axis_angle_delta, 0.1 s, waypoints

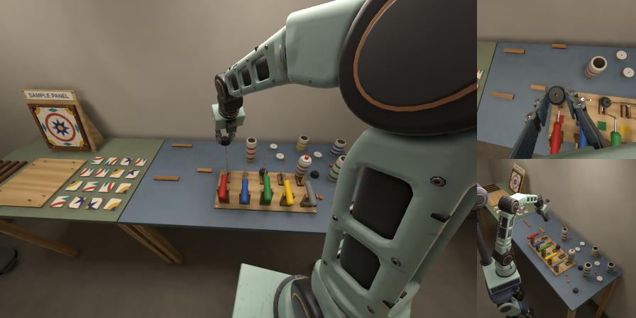R 498 313 270, 38 22 -90, 50 -87 0, 35. Base. Camera -1 152 675, 68 14 -72, 21 -98 0

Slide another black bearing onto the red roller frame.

position: 0.0 -0.1 -1.6; rotation: 0.40 -0.14 -0.91 0.5; gripper: 2.4
base: 0.0 0.0 0.0
